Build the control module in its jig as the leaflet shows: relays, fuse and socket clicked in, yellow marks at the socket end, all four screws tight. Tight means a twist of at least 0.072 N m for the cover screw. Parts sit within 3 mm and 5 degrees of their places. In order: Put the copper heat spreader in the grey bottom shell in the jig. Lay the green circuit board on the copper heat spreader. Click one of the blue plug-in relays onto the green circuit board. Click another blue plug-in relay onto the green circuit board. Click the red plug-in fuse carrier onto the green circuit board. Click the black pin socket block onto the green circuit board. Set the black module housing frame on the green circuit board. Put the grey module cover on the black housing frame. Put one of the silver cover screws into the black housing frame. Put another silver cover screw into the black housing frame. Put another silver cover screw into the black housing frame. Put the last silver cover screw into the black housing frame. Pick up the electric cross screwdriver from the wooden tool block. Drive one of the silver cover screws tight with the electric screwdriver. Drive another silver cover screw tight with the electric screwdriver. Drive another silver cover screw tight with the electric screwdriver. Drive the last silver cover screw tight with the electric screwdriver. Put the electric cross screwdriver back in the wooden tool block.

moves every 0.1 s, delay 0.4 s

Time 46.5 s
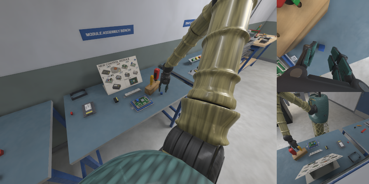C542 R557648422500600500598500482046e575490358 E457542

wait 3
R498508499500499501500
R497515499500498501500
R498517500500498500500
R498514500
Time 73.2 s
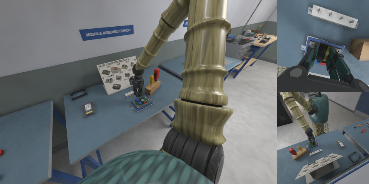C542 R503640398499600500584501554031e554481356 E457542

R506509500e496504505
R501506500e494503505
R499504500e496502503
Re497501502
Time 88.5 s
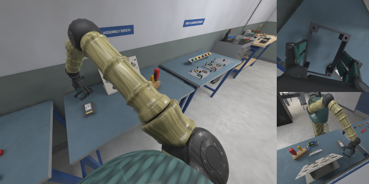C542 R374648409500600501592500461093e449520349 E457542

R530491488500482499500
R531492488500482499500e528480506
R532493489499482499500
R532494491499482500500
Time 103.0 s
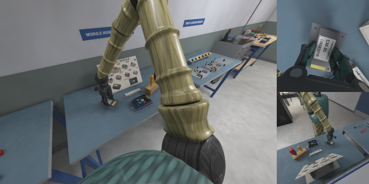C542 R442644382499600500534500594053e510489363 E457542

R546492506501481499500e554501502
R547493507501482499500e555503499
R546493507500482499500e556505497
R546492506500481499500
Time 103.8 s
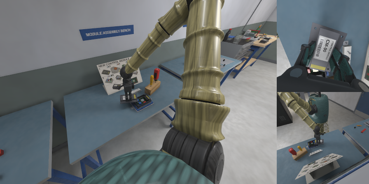C542 R480639387499600500479500598053e554490365 E457542

R528505504501488499500
R517513502500494499500
R508514502
R502510501
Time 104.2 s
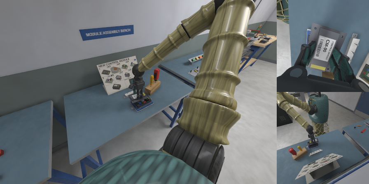C542 R500636390499600500453500588053e579494360 E457542

R500506500
R500504500
hold
R499500499
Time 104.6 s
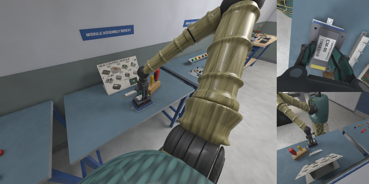C542 R506642391500600500445500584053e587498360 E457542

R499500499500499500500
hold
hold
hold
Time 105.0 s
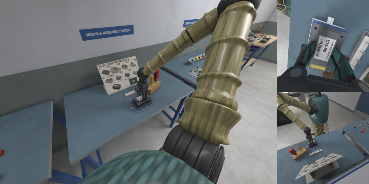C542 R506643391500600500446500584053e585499361 E457542

R499503499
R499507499e499506505
R500507500e500506504
R500505500
hold
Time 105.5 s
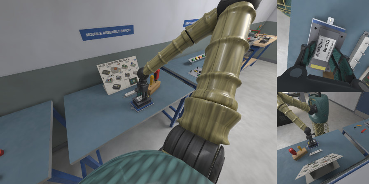C542 R506644391500600500445500583053e585499362 E457542

R500501500500500500500
R500501500
hold
R500501500500500500513
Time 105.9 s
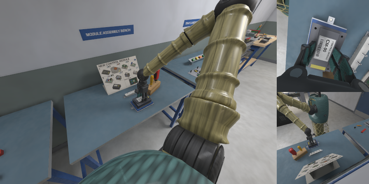C542 R506646391500600500445500583053e584501363 E457542

R500500500
hold
hold
hold
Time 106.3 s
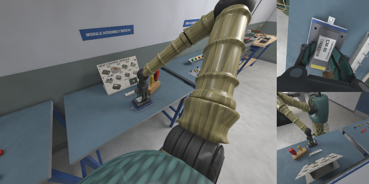C542 R506646391500600499445501583053e584501364 E457542

hold
hold
R500488499
R498477500500499500500
R488474505501495500500e505496494
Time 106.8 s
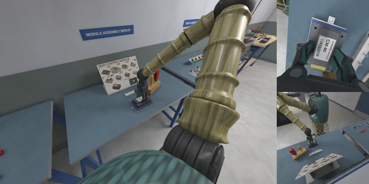C542 R506646391500600499445501583067e584501364 E457542

R475479512501491500460
R466487520500487500460
R460495524500484500460
R459506524500484500476e469517526
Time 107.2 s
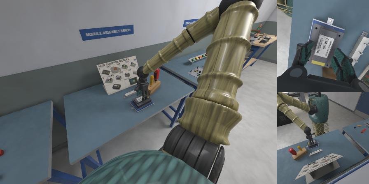C542 R504638392500600500442500581067e586499361 E457542

R460515522500484500500e466520528
R463519520501485501500e466519525
R467518518501487501500e469516520
R473514514501489501500e475514515
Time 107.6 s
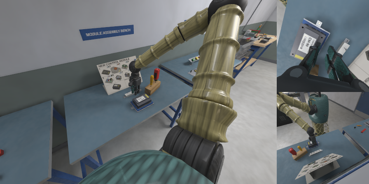C542 R488636402501600500425501567024e575503369 E457542

R480510510501492501500
R488506506501495501500
R493503504501497501500
hold
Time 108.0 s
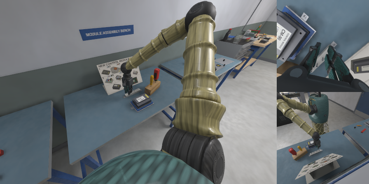C542 R473644410501600500413501550024e561510378 E457542

R499500500
R500500499500500500500
hold
R500500500
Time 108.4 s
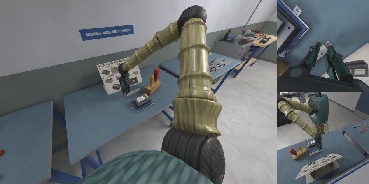C542 R469646412500600500411500545024e557512380 E457542

hold
R500501499
R500507499
R500513499
R500514499
R500510500
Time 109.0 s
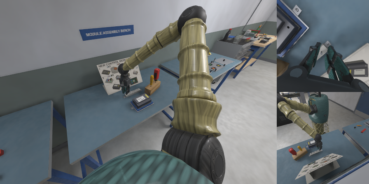C542 R469646412500600500411500545024e557512380 E457542

R500504500
hold
R499500499499500500476
R499500499
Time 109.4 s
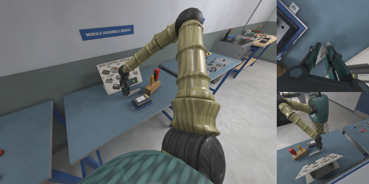C542 R470651412500600500411500545024e555514381 E457542

hold
hold
hold
hold
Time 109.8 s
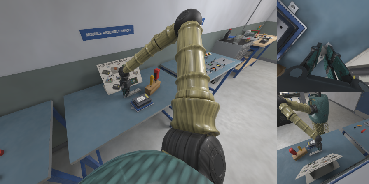C542 R470652412500600499411500545009e555514382 E457542

R500490500
R500481499e510494495
R500476498e512492493
R502477496500499500500e511491492
R507480489500494500500e517492491
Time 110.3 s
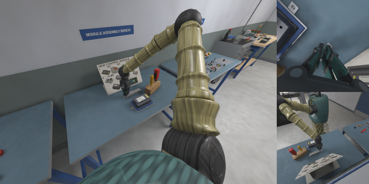C542 R470652412500600499411500545008e555514381 E457542

R513482481500489499500e523493490
R519483474500486499500e530494488
R523483469500483499500e535495486
R524483466500482500500e538497484
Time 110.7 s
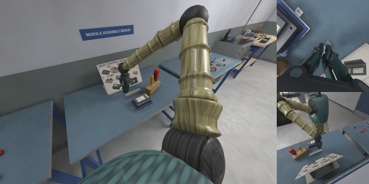C542 R470643412499600500411500545008e559511379 E457542

R524483465500482499500e538500484
R524485466500482499500e537501484
R525488466499482499500e536502483
R526492465499482499500e536505483
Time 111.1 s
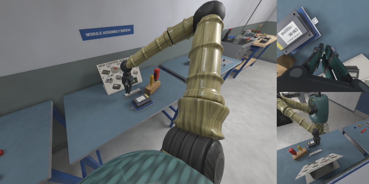C542 R478635401500600500403500525008e573508374 E457542

R526496466499483499500e533507484
R518499475499488499500e522506489
R510501485500492499500e507497492
R506503489500494499500e485470488
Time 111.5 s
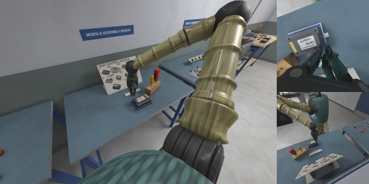C542 R489629386499600500400499497008e591509366 E457542

R506501490500495499500e468448481
R506500490500496500500e464448478
R505503491500496500500e472464483
R504513495
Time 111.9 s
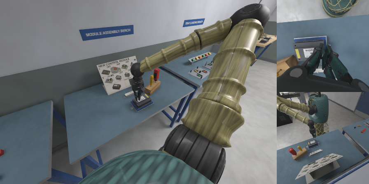C542 R497628375499600500403499478008e600510360 E457542

R503521498
R500517500
R498510499e498507509
R499505498e500505506
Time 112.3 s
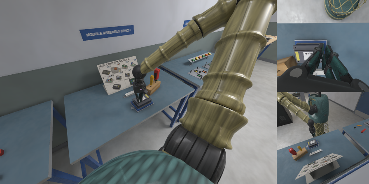C542 R500629371500600500404500471008e586490354 E457542

R500503499
R500502501
hold
hold
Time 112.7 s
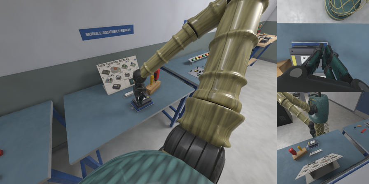C542 R500636370500600500404500471008e583492356 E457542

hold
R500500499
hold
hold
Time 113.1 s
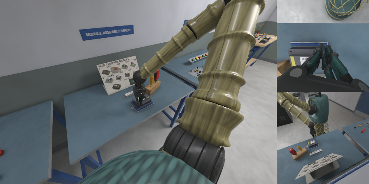C542 R500637370500600500404500471008e582493357 E457542

R500501500500500499500
R500502500500500498500
R499503500500500498500
R500504499
